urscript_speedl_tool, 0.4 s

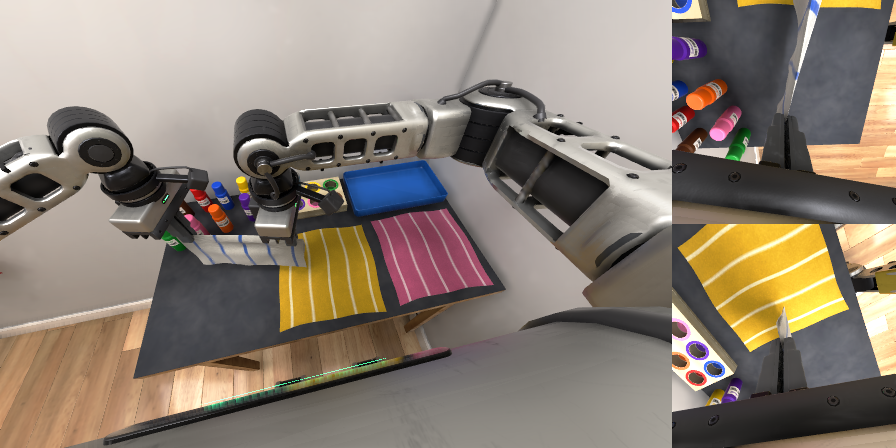R -86 371 226, 0 100 0, -5 0 -100, 2. L -290 371 233, 0 100 0, -5 0 -100, 2. Base. Head -12 55. Camera 1313, 0 82 57, 100 0 0

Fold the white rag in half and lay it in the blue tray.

speedl(in_tool([0.000, 0.000, 0.000, 0.00, 0.00, 0.00]), a=5) # right
rq_move(255) # right
speedl(in_tool([0.000, -0.001, 0.001, 0.00, 0.00, 0.00]), a=5) # left
rq_move(255) # left
set_base([0.002, 0.000, -0.117])
set_head([0.00, 0.00])
